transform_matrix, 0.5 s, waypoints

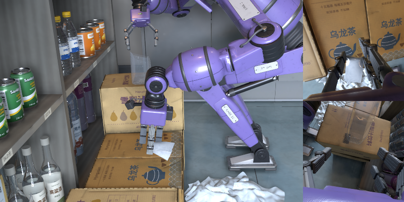R 486 -70 518, -9 56 -83, 99 15 0, 112. L 385 486 309, 16 -18 -97, 8 -98 19, 42. Camera 197 1631 916, 14 -92 -36, -99 -13 -6
right matrix: -0.125 0.988 -0.086 0.486 0.816 0.152 0.557 -0.070 0.564 -0.001 -0.826 0.518; gripper: 0.112
left matrix: 0.985 0.075 0.158 0.385 0.104 -0.978 -0.179 0.486 0.141 0.193 -0.971 0.309; gripper: 0.042

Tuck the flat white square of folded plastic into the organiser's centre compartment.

right matrix: -0.131 0.988 -0.085 0.486 0.818 0.156 0.554 -0.069 0.560 0.003 -0.828 0.518
left matrix: 0.984 0.046 0.172 0.387 0.081 -0.975 -0.205 0.479 0.158 0.216 -0.964 0.319
